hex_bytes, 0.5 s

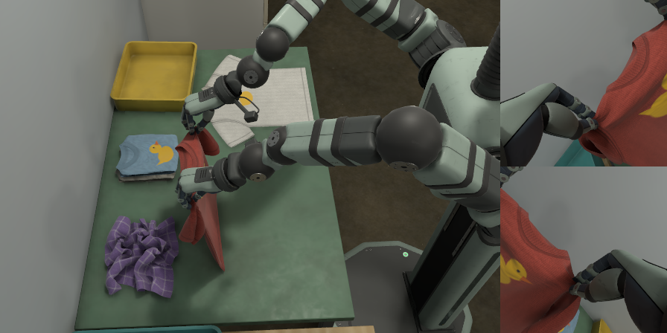R -135 845 775, -26 96 -4, -95 -27 -15, 0, tips 13 32 106, 18 43 106, 6 43 106, -10 39 103. L -129 846 587, -26 96 2, 96 27 -8, 0, tips 13 -30 105, 18 -42 105, 6 -42 105, -11 -38 103. Base. Camera 1920, -1 79 62, 100 1 0

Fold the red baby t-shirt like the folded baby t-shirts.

7E68ED6C87807F8800FE88008008008008008008008008008008008007E97156CB89A80C7F6FFF800800800800800800800800800800800800800800800
